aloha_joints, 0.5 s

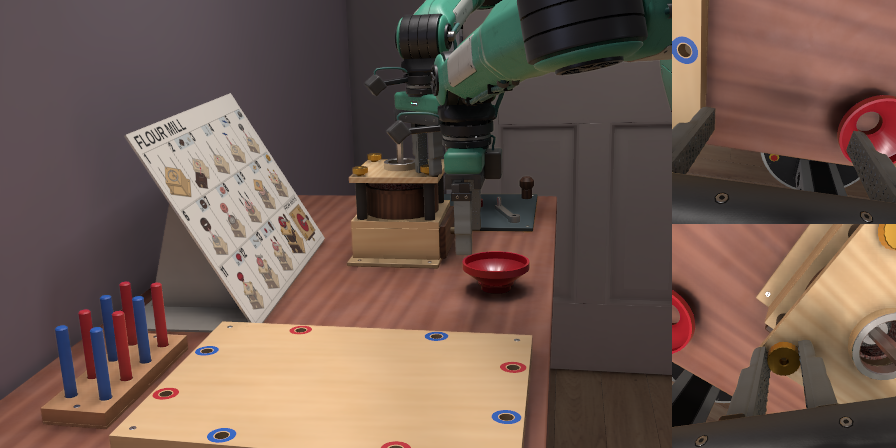R joints 100 19 -105 104 -83 76 -145, 517 -5 964, -1 0 -100, 74 -67 -1, 25. L joints 99 59 -112 130 -96 76 -109, 428 249 925, 0 0 -100, -1 -100 0, 110. Torso joints 638. Base. Camera 317 1379 1253, 24 -93 -26, -97 -24 -6
[1.735, 1.023, -1.961, 2.276, -1.669, 1.326, -1.904, 1.00, 1.742, 0.332, -1.831, 1.812, -1.455, 1.334, -2.530, 0.22, 0.638, 0.000, 0.000, 0.000]

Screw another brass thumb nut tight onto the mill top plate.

[1.734, 1.022, -1.961, 2.276, -1.670, 1.326, -1.903, 1.00, 1.789, 0.319, -1.887, 1.816, -1.427, 1.287, -1.418, 0.00, 0.638, 0.000, 0.000, 0.000]
